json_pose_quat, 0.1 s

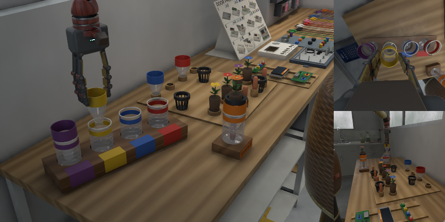R 514 578 213, 0 0 -100, 3 -100 0, 56. Base. Camera -304 927 614, 72 -51 -47, -59 -81 -3
{"arm": {"position": [0.514, 0.578, 0.213], "rotation": [0.001, -1.000, -0.016, 0.000], "gripper": 0.056}, "base": [0.000, 0.000, 0.000]}

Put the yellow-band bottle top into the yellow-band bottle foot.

{"arm": {"position": [0.514, 0.578, 0.186], "rotation": [0.002, -1.000, -0.016, 0.000], "gripper": 0.053}}
